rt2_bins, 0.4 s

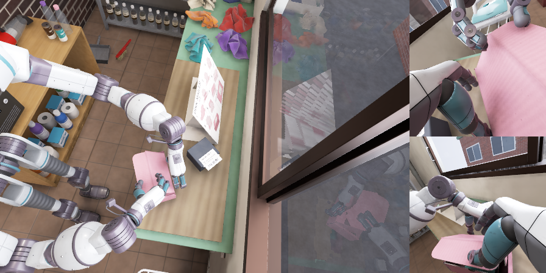R 569 26 1004, -31 67 -67, 89 46 5, 49, tips 22 23 153, 30 93 155, 6 93 155. L 651 110 886, -5 -3 -100, -51 86 0, 104, tips 21 4 153, 30 -120 155, 6 -120 154. Base. Camera 730 -200 1949, 3 44 -90, 98 16 11

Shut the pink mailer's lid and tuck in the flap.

0 125 126 119 149 89 126 148 128 128 128 128 128 128 128 128 128 126 127 127 128 128 128 32 128 128 128 128 128 128 128 128 128 128 128 128
